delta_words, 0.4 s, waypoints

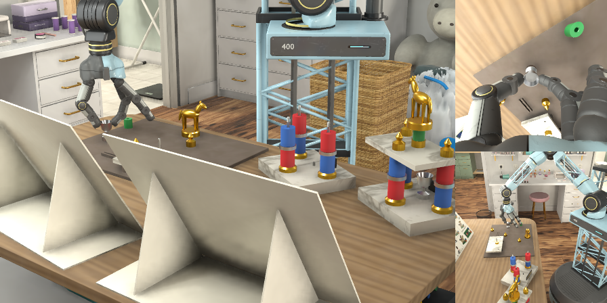R -330 590 1907, 0 100 0, 94 0 33, 26, tips 0 -26 175, 30 113 167, 0 23 177, -30 113 167. Camera 659, -1 34 94, 100 2 0

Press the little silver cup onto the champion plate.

R up 21 near 1 close 15t500535482i500494505m500448468r500487508
